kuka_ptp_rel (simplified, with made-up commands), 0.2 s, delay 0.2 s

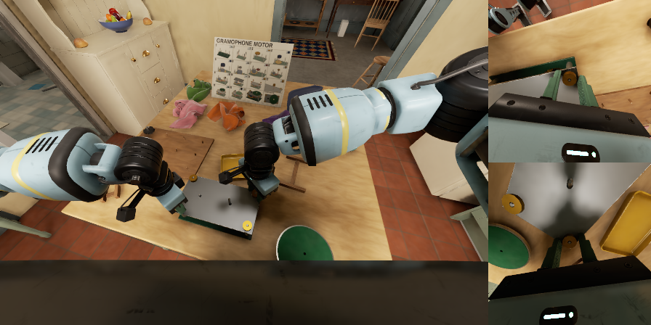R joints 125 16 -114 109 93 -67 -34, 407 -35 90, 0 -1 -100, 82 57 0, 33. L joints 104 51 -94 131 -103 86 39, 367 194 89, 1 0 -100, 66 75 1, 33. Torso joints 433. Base. Head 0 52. Camera 174 0 537, 62 0 -79, 0 -100 0

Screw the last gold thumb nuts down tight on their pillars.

R: PTP_REL {A1 -0.02, A2 -0.12, A3 -0.19, A4 0.14, A5 -0.36, A6 0.25, A7 -22.24}
L: PTP_REL {A1 -1.85, A2 0.24, A3 1.84, A4 -0.24, A5 -0.21, A6 0.65, A7 21.82}
